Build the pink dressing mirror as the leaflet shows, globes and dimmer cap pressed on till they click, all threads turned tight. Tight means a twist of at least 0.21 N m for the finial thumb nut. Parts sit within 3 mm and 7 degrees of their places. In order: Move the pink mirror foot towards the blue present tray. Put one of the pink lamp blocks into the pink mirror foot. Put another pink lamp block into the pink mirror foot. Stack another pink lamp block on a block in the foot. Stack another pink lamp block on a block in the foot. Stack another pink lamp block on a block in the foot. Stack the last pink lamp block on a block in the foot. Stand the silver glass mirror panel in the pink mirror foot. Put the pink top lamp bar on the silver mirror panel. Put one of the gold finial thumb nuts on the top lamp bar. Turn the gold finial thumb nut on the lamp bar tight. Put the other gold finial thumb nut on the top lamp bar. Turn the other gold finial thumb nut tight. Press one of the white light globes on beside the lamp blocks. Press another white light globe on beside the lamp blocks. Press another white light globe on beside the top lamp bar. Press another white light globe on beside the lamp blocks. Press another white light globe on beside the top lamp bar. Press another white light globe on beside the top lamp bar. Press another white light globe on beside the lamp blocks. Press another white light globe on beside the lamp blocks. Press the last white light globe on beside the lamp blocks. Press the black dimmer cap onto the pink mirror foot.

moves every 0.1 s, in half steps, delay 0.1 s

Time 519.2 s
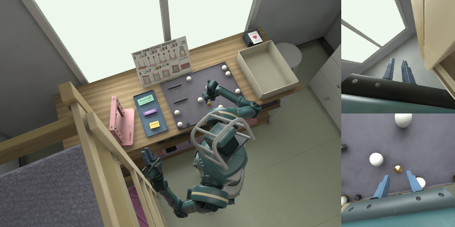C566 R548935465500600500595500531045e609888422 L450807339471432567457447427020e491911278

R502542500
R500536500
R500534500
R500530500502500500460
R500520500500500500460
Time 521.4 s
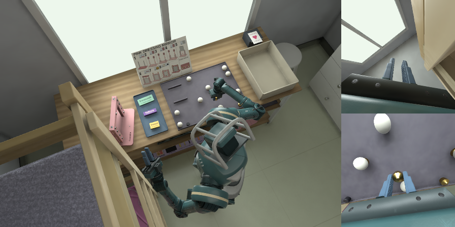C566 R560935469500600500595500532027e614885417 L450807339471432567457446427020e491911278

R500546498502500500500
R500548500
R500538500
R500530500
R500524500
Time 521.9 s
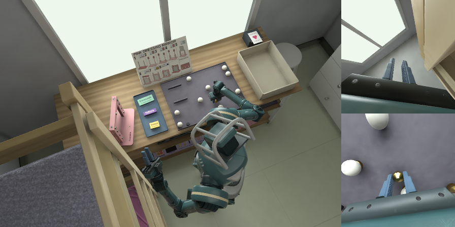C566 R560945469500600500595500532027e613888415 L450807339471432567457446427020e491911278

R500514500
R500504500
hold
hold
R500500500500500500513
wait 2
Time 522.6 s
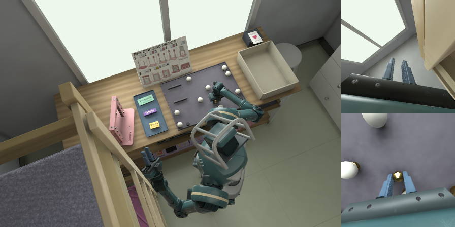C566 R560948469500600500595500532027e612889415 L450807339471432567457447427020e491911278

hold
R500484500
R500454500
R500440500500500500506e512478512
R500446500
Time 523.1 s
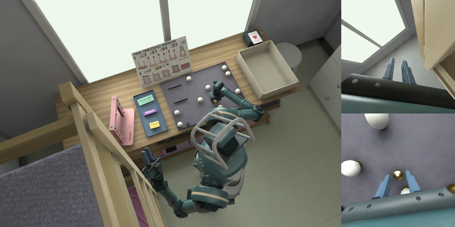C566 R560943469500600501595500532040e613887415 L450807339471432567457446427020e491911278

R500464500
R500484500
R500496500
hold
hold
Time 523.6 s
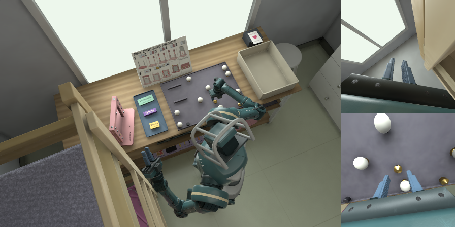C566 R560935469500600500595500532046e614885417 L450807339471432567457447427020e491911278

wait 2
R500520500
R500538500
R500542500498500500500
R500536500
R500532500
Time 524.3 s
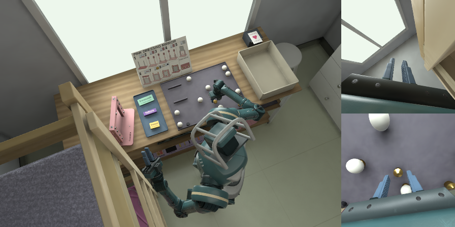C566 R560942469500600500595500532046e614886416 L450807339471432567457446427020e491911278

R500530500500500500460
R500520500500500500460
R500510500500500500460
R500502500500500500465
hold
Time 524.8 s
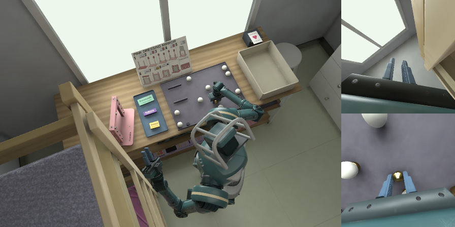C566 R560948469500600499595500532028e612888416 L450807339471432567457447427020e491911278

hold
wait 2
R500466500
R496432499
R479422493
R460436488
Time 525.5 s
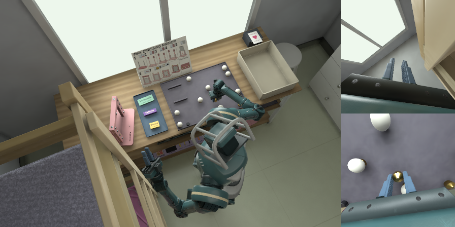C566 R559938469500600500595500531027e613886417 L450807339471432567457447427020e491911278

R447476483
R447512481
R466518489
hold
hold
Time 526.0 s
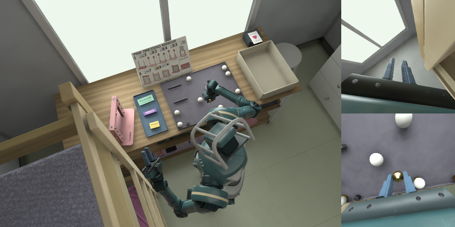C566 R548935465500600499595500531027e609888423 L450807339471432567457447427020e491911278

hold
R500524500
R500548500502500500500
R500550500
R500538500
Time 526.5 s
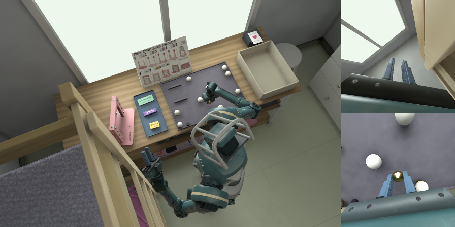C566 R548942465500600500595500531027e609889421 L450807339471432567457446427020e491911278

R500530500500502502500
R500526500
R500514500500500500500
hold
hold
R500504500500500500513
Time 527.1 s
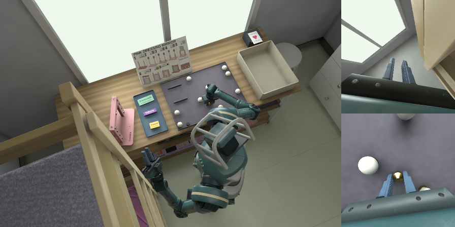C566 R548948465500600500595500531027e608891420 L450807339471432567457447427020e491911278

hold
hold
hold
R500494500
R500468500
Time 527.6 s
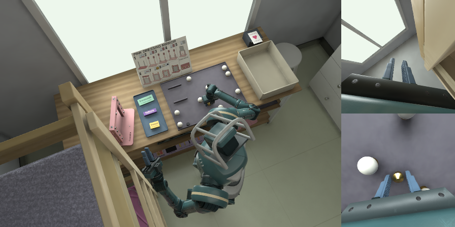C566 R548948465500600500595500531040e608891420 L450807339471432567457446427020e491911278

R502442500500500500506
R502440498
R500454498
R500474500
hold
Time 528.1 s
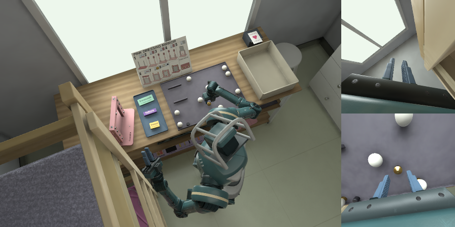C566 R548937465499600501595500531046e609889421 L450807339471432567457447427020e491911278

hold
hold
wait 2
R498518500
R498536502500498498500
R498540502
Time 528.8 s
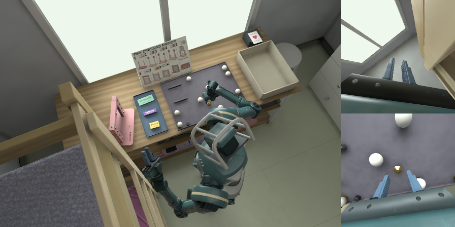C566 R548937465500600500595500531046e609889421 L450807339471432567457447427020e491911278

R500536502
R500532500
R500530500500500500460
R500520500500500500460
R500508498500500500460
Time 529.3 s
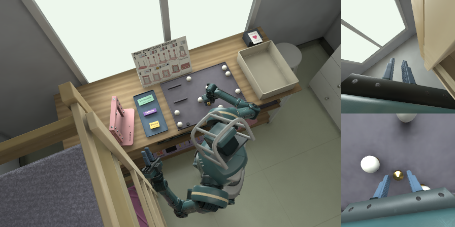C566 R548946465501600500595499532043e608891420 L450807339471432567457447427020e491911278

R500502500500500500466
R500500500
hold
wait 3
R500466500e507488507
R504432501e512478512
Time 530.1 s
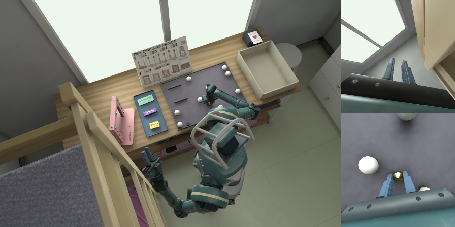C566 R548947465501600500595499532027e608891420 L450807339471432567457447427020e491911278

R521422505
R538436513
R551476517
R553512519
R536518513
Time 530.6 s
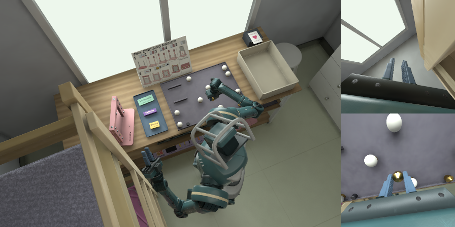C566 R555932467500600500595500532027e613885420 L450807339471432567457447427020e491911278

R513508504
hold
hold
R498524500
R498546500500502502500
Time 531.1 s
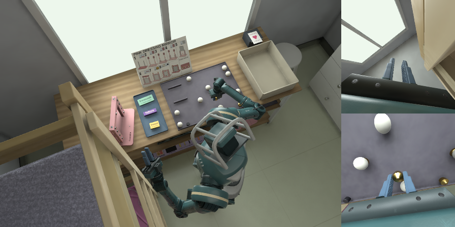C566 R560935469501600500595499532027e614884418 L450807339471432567457446427020e491911278

R500548500
R500538500
R500530500
R500524500
R500514500
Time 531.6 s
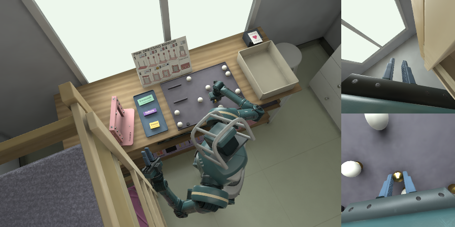C566 R559946469500600500595500531027e613888416 L450807339471432567457446427020e491911278

hold
hold
R500502498500500500513
hold
hold
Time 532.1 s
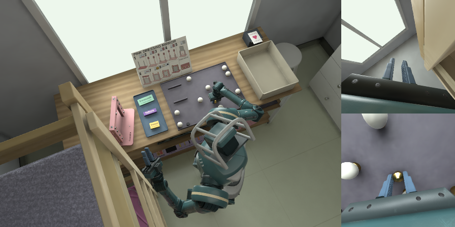C566 R559948469500600500595500531032e612888416 L450807339471432567457447427020e491911278

hold
R500494500
R500468500
R500442500500500500506
R500440500
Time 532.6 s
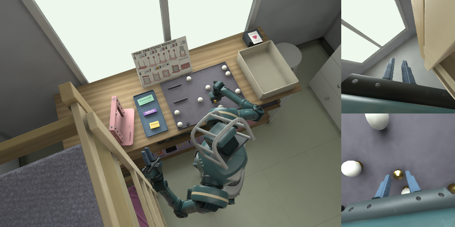C566 R559943469500600500595500531041e613887416 L450807339471432567457446427020e491911278

R500454500
R500476500
hold
hold
hold
R502520502500498500500
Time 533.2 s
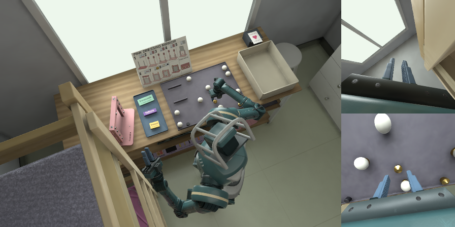C566 R559935469500600500595500531046e614885417 L450807339471432567457447427020e491911278

R502538502
R502540500
R500536500
R500534500
R500530500498500500460
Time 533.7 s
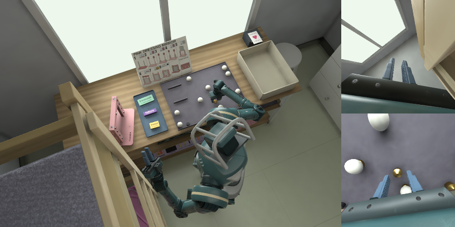C566 R560943469500600500595500532046e613887416 L450807339471432567457446427020e491911278

R500518500500500500460
R500508500500500500460
hold
hold
R500468500
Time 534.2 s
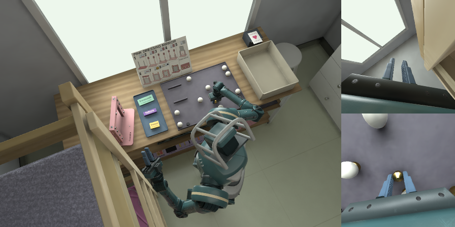C566 R560947469500600500595500532027e612888416 L450807339471432567457447427020e491911278

R498434498
R479422493
R460434488
R447476483
R447514481e481510525
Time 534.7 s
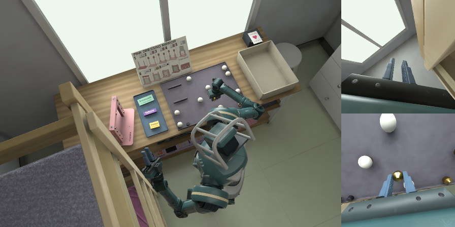C566 R555933468500600500595500532027e613886419 L450807339471432567457447427020e491911278

R466518489
R487506496
hold
hold
R502524500
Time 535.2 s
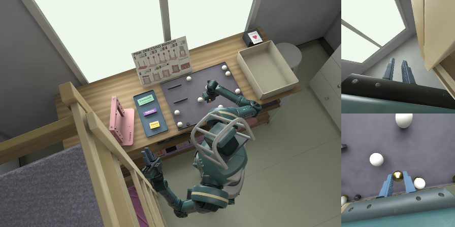C566 R548935465500600500595500532027e610887423 L450807339471432567457446427020e491911278

R502546498500502500500
R500548498502502500500
R500538500
R500530500
R500522500
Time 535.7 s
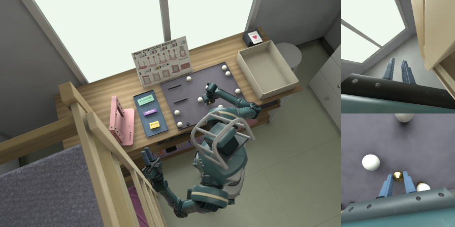C566 R548943465500600500595500531027e609889421 L450807339471432567457446427020e491911278

R500512500
hold
hold
R500468500
R499436504
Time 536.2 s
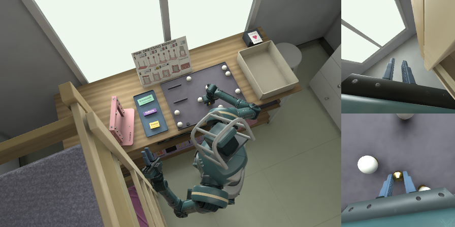C566 R548947465500600500595500531027e609890420 L450807339471432567457447427020e491911278

R492424525504506501500
R483432551511510505500
R473458579517516506500
R468484600521522507500
R465494608521526507500
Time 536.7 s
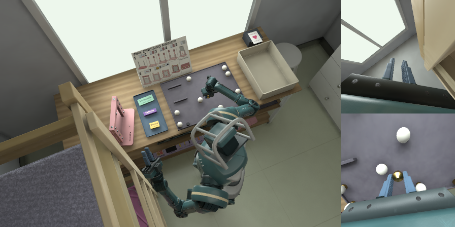C566 R545931475498600508597501524027e606888427 L450807339471432567457447427020e491912278

R465492608519528507500
R465486608517530508500e451494555
R465484606515530506500
R462480602511534505500
R458476599505536505500
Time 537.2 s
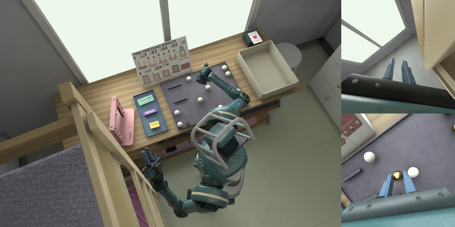C566 R535928504496597524600505498027e593888442 L450807339471432567457446427020e491911278

R448470590499534506500
R440464577495532505500
R437456555490526503500
R437452537486518504500e427430555
R443450524484512502500e440422545
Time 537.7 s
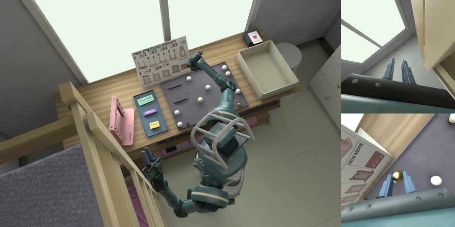C566 R521919526500598522594508468027e571878459 L450807339471432567457446427020e491912278

R454448515486506502500e446436532
R459450508488502502500e444462518
R458448506490500501500e435476511
R454438503490498499500e426472507
R451424499490494499500
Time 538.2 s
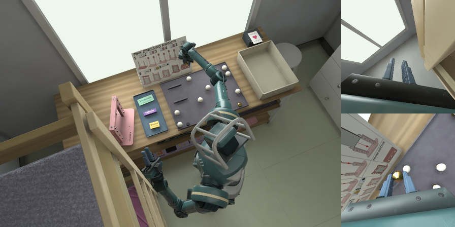C566 R509907530499599510592505461027e555864467 L450807339471432567457447427020e491911278

R453412497490490501500
R459404494492488499500
R467406495496488499500
R475418493498490500500
R487448496498494500500
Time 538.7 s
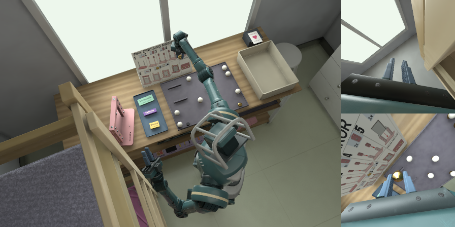C566 R497883529500600501595500470027e534850467 L450807339471432567457447427020e491911278

hold
hold
R498500500
hold
hold
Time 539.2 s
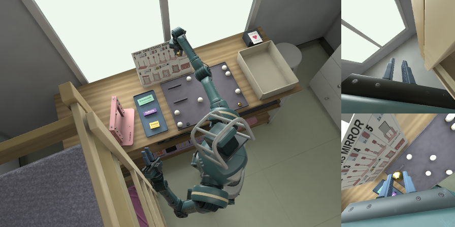C566 R495876528500600500596500472027e531844466 L450807339471432567457447427020e491911278

B500498507
B499495520
B497491537
B496488551
B496486561
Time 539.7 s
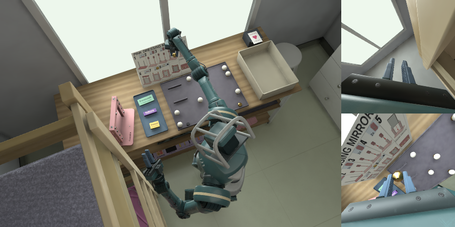C566 R485876527500600500597500478027e524844467 L451807335468432565461447425020e495911276

B496484566
B496483567
B497484564
B497487557
B497490546
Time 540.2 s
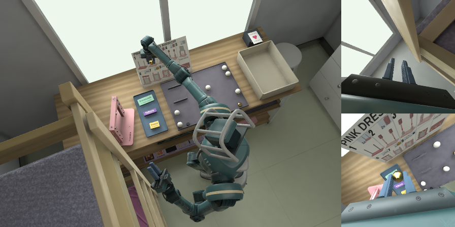C566 R444876513500600500600500502027e496844464 L457807318453432556481446418020e515911272

B498493531
B499496514
B499498509
B497497519
B495493536
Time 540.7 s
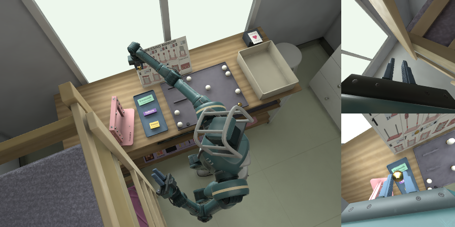C566 R427876503500600500599500512027e485844461 L461807312447432550490446416020e523911272

B492490551
B491488561
B490487567
B490487568
B491488564
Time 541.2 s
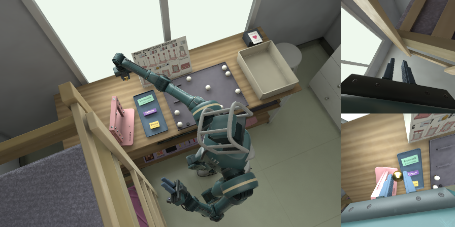C566 R403876481500600500595500531027e467844450 L473807300438432539506446416020e541911273

B492489556
B494491544
B496494529
B498498513
hold
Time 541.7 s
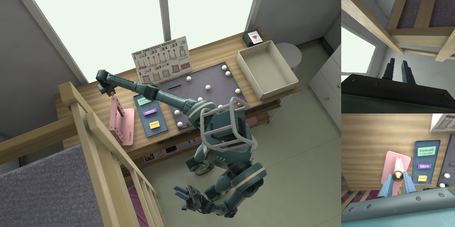C566 R383876455500600500587500549027e452844437 L487807291432432527522446418020e559911277

hold
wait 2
R500500500
hold
hold
R508504487
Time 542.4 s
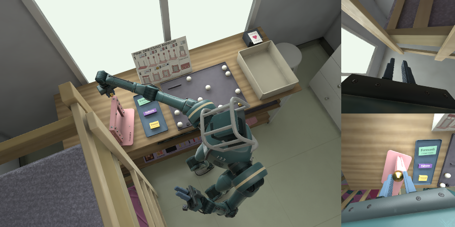C566 R382876455500600500587500549027e452844437 L487807290432432526522447419020e559911277

R519508475
R518514481
R509516491
R502512498
R500508502
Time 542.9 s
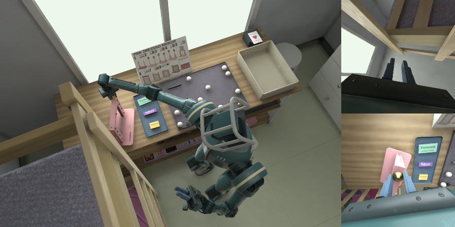C566 R385878451499600500587501549027e455851441 L487807290432432526522447419020e559911277

R498508502
R496510501
R496510499
R495510497
R497512494
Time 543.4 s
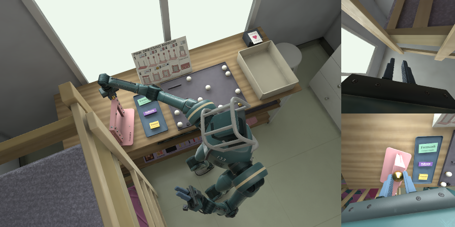C566 R385878451500600500587500549027e454851441 L487807290432431526522447419020e559911277

R501512494
R504510497
R506502499
R506504501
R505504505
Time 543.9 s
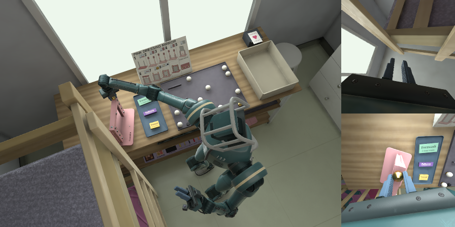C566 R385880450499600500587500549027e455853442 L487807290432432526522446419020e559911277

R503504506
R501506506
R499506506
R497506505
R498508502
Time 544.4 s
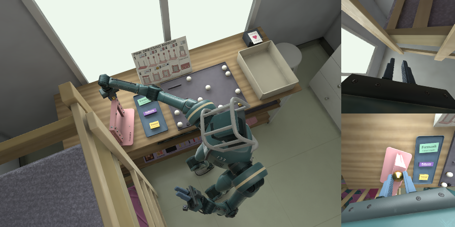C566 R385880450499600500587501550027e455852441 L487807290432431526522447418020e559911277

R500508502502494500500
R502508502502458500500
R502508502500420498500
R500508502500402498500
R500506502500398498500
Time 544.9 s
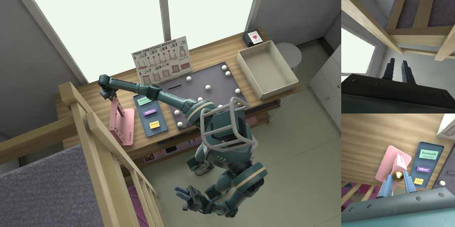C566 R385880450499600500569501572029e455852442 L487807290432432526522447418020e559911277

R500506502500396500500
R500504502500396500500
R500504500500396500500
R498502500500398500500
R498502498500396500500
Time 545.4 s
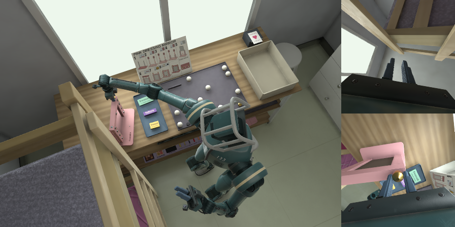C566 R385881451500600500483500599029e456851443 L487807290432432526522446419020e559911277

R498502498500398500500
R500502498500400500500
R500500498500396500500
R499500496498396500500
R502500498500398500500
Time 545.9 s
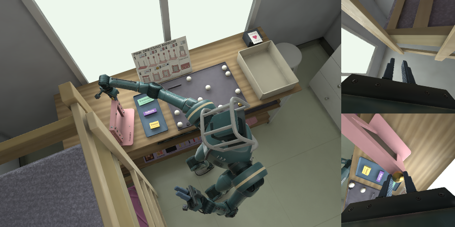C566 R385881451500600500410500544029e456850444 L487807290432432526522446419020e559911277

R502500500500398500500
R502500500500398498500
R502500498500398500500
R502500500500398500500
R500500502500400500500
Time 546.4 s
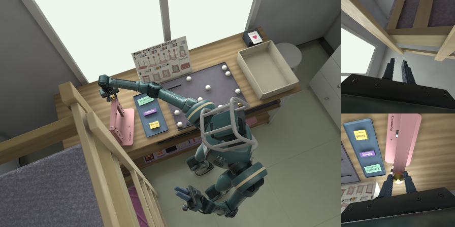C566 R385881450500600500412500453028e457849445 L487807290432432526522447419020e559911277

R502500500500412500500
R502500500500484500500e505494507
R500500500500564500500
R500500502500602500500
R500500502500610500500
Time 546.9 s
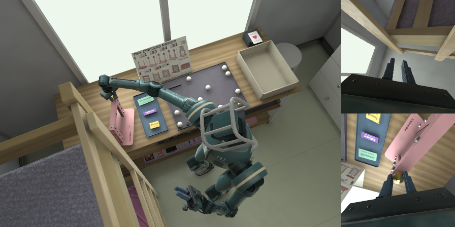C566 R385881450500600500430500429028e457848446 L487807290432432526522446419020e559911277

R500500502500612500500
R500500502500612500500
R502500502500610500500
R502500502500610500500
R502500502500610500500
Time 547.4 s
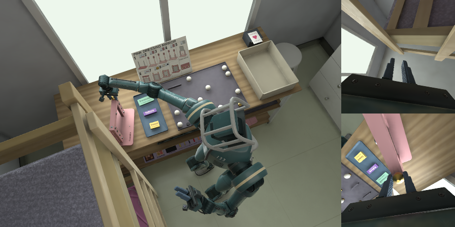C566 R385881450500600500403500524028e456849445 L487807290432432526522447419020e559911277

R504500501500612500500
R504500501500612498500
R504500501500610498500
R504500501500610498500
R506500501500610498500
